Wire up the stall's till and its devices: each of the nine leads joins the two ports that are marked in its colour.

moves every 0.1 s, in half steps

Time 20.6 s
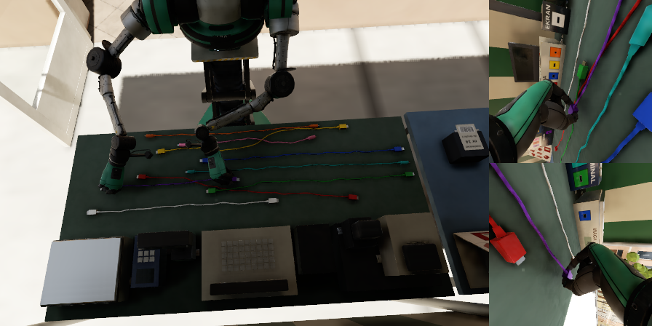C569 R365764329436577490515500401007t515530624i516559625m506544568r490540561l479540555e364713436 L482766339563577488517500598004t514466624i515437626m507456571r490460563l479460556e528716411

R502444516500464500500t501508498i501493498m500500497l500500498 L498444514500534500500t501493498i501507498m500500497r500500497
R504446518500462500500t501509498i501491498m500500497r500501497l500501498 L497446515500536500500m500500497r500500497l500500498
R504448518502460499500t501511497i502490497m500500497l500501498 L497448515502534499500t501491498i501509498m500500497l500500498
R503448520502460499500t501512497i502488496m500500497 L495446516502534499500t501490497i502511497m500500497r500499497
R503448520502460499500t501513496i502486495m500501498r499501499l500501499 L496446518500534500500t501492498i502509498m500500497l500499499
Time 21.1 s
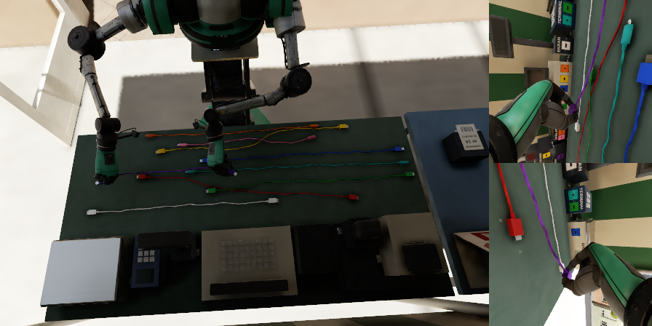C569 R367751333443576469547500412006t515530624i516559626m506544564r490541557l478541552e353699445 L481752342557576470547500588004t514466625i515437626m507456566r490460559l479460553e543713411

R503448520502460499500t501515496i502485495 L496448518500536500500i501508498m500499498l500499499
R502448522502460499500i502486495m500501499r500501499 L496448518500536500500t501491497i501510497m500499498r500499499
R500448520499462498500r500501499 L497448515500534500500t501492498i501508498l500499499
R502456516499468498500 L497458512500528500500t500493498r499499499
R501468512500476500500 L497470510502522499500
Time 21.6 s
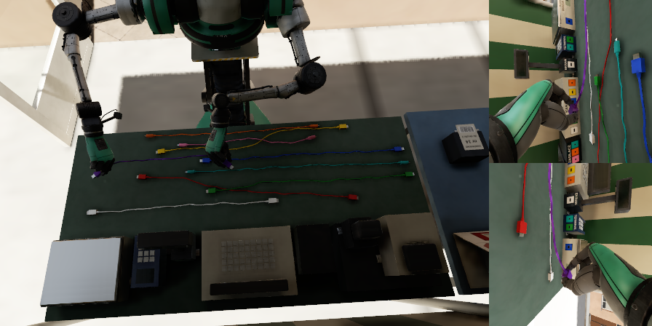C569 R368739337455576454571500430007t515531624i516559626m506545563r490542556l478542551e348682453 L479741346547576455568501573005t514466624i516437626m507455564r490458557l478458551e554708412

R501484507502486499500t501512497i502487496r500501499 L498482504m500500501r500499500l500500501
Rt501511497i502489496
Rt501506498i501493498 L500500500
Rm500499501r500500501
R500498500l501499501
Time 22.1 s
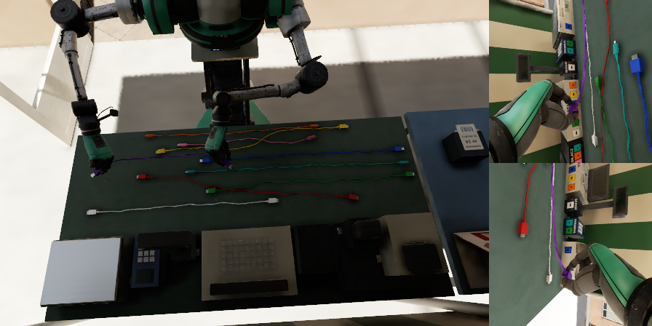C569 R368737338458577452575500434007t516530624i516560626m506545563r490543556l478542551e348680455 L479738346545576454572500570005t514466624i516437626m507455565r490458557l478458552e556707412

Rm500499502
hold
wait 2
B501503500
B503511500
B506521500
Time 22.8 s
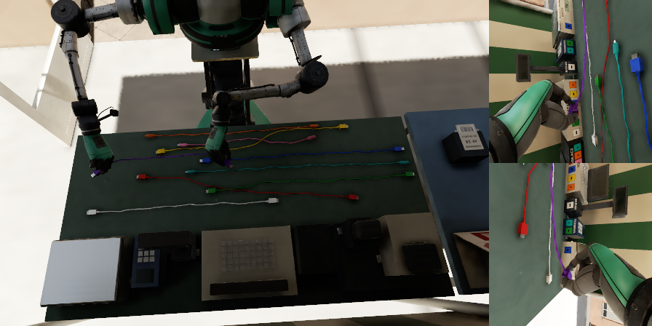C569 R368737337458577452575500434007t516530624i516560626m506544565r490543557l479541552e349680454 L479738346545576454572500570005t514466624i516437626m507455565r490458557l478458552e557707411

B509532500
B512542500
B514551501
B516557501
B518562501
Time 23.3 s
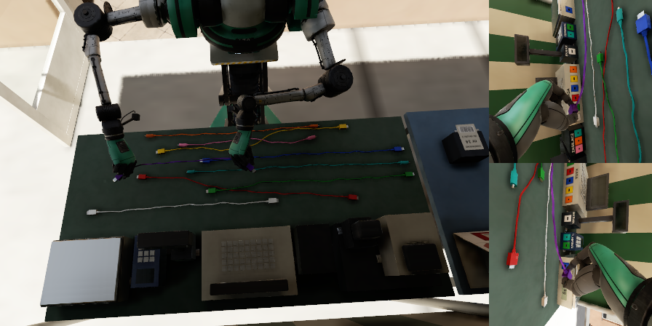C569 R392737332458577452575500434007t516530624i516560626m506544565r490543557l479541552e372680449 L503738341545576454572500570005t514466624i516437626m507455565r490458557l478458552e580707407

B519566500
B520569500
B520570500
B520569501
B518566501
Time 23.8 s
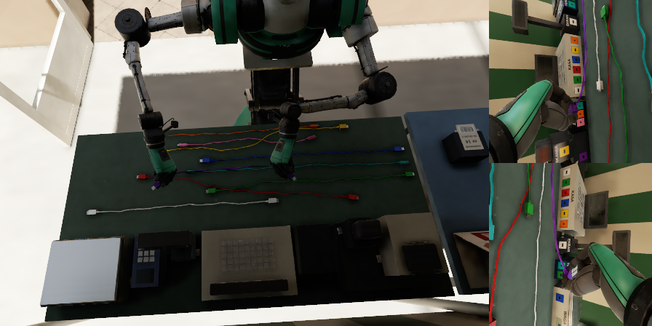C569 R428737324458577452575500434007t516530624i516560626m506544565r490543557l479541552e407680441 L539738333545577454572500570005t514466624i516437626m507455565r490458557l478458552e615707399

B517561500
B516555500
B514548500
B511540501
B508531500
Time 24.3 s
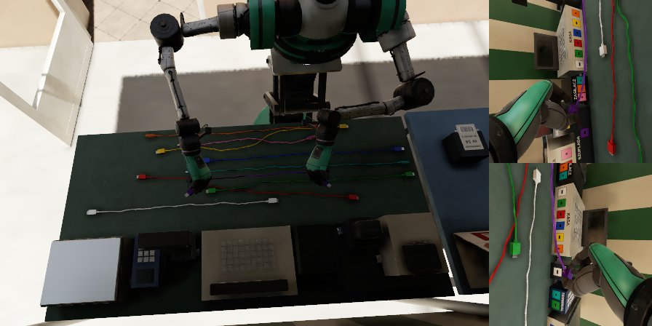C569 R454737319458577452575500434007t516530624i516560626m506544565r490543557l479541552e435680436 L565739328545577454572500570005t514466624i516437626m507455565r490458557l478458552e643707394

Rt499507499r500499501l500500501 B506521500
hold
hold
hold
hold
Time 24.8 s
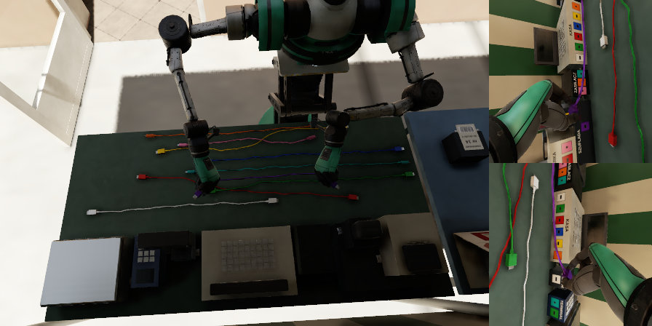C569 R460737318458577452575500434007t515530624i516560626m506544565r490542558l478541553e440680434 L571738327545576454572500570005t514466624i516437626m507455565r490458557l478458552e648707393

hold
Lt502493498r500500501l501501500
hold
hold
hold
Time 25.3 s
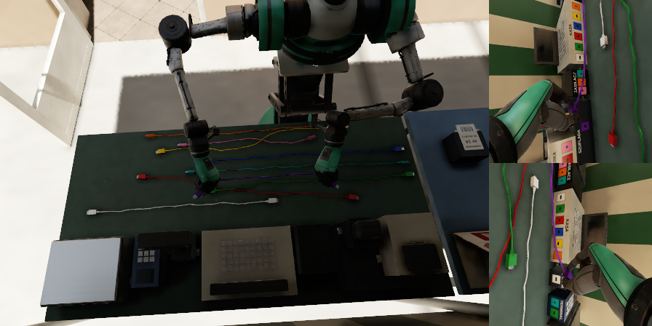C569 R461737318458577452575500434007t515530624i516560626m506544565r490542558l478541553e440680434 L572738327545577454571500570005t515466624i516437626m507455565r490458558l479459552e648707393

hold
hold
hold
hold
R523500500500496500500 L507498499500502500500
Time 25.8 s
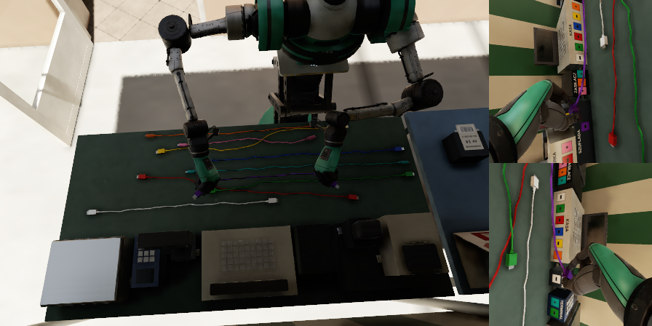C569 R460737318458577452575500434007t515530624i516560626m506544565r490542558l478541553e440680434 L572738327545576454571500570005t515466624i516437626m507455565r490458558l479459552e648707392

R550502502500492500500 L517496499500506500500t500493498
R581504503500488500500 L530494499500510500500
R598506502500486500500 L540490499500514500500
R608506502500484500500 L549488497500516500500
R610506501499482498500t501507498 L553488497500518500500
